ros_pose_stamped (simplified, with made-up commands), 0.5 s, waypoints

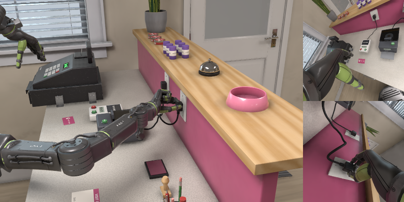R 627 -576 185, 78 -61 -14, 63 75 20, 12, tips 18 30 124, 24 68 127, 6 47 119, -10 43 56, -22 42 51. L 351 -69 363, 0 0 -100, -100 0 0, 96, tips 15 12 123, 21 -106 124, 4 -106 125, -13 -107 122, -28 -104 102. Camera -417 -1146 697, 77 51 -39, 54 -84 -3
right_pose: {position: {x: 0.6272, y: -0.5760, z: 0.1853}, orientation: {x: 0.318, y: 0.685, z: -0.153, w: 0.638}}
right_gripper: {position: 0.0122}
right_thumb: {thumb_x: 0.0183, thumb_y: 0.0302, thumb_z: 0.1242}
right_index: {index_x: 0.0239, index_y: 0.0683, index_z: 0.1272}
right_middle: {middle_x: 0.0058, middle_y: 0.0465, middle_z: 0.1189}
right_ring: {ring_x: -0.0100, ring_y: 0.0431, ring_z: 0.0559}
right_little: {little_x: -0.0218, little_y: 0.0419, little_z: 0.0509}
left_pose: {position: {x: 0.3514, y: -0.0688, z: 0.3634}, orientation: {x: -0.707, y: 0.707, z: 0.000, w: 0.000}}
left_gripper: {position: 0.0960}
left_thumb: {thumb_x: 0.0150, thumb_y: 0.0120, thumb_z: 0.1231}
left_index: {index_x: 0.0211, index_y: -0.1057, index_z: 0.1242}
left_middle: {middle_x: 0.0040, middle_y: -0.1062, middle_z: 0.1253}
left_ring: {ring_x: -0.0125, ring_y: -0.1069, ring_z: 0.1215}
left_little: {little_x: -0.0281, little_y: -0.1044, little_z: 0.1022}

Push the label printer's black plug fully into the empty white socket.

right_pose: {position: {x: 0.6311, y: -0.5860, z: 0.1844}, orientation: {x: 0.321, y: 0.683, z: -0.154, w: 0.638}}
right_gripper: {position: 0.0000}
right_thumb: {thumb_x: 0.0185, thumb_y: 0.0573, thumb_z: 0.1132}
right_index: {index_x: 0.0210, index_y: 0.0453, index_z: 0.1192}
right_middle: {middle_x: 0.0057, middle_y: 0.0484, middle_z: 0.1198}
right_ring: {ring_x: -0.0102, ring_y: 0.0434, ring_z: 0.0558}
right_little: {little_x: -0.0214, little_y: 0.0419, little_z: 0.0509}
left_pose: {position: {x: 0.3519, y: -0.0700, z: 0.3630}, orientation: {x: -0.707, y: 0.707, z: 0.000, w: 0.001}}
